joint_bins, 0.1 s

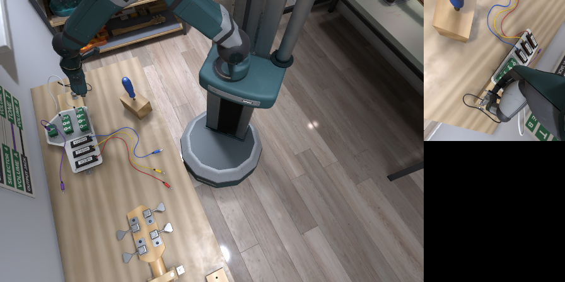R joints 62 36 94 32 -101, 306 -533 926, -35 -59 -73, 70 35 -62, 0, tips 18 36 106, 19 55 108, 6 45 62. Torso joints 620. Base. Camera 697 146 1712, -41 -13 -90, -36 93 3

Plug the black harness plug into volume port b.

124 126 134 110 134 0 128 128 128 128 128 128 128 128 128 128 128 128 128
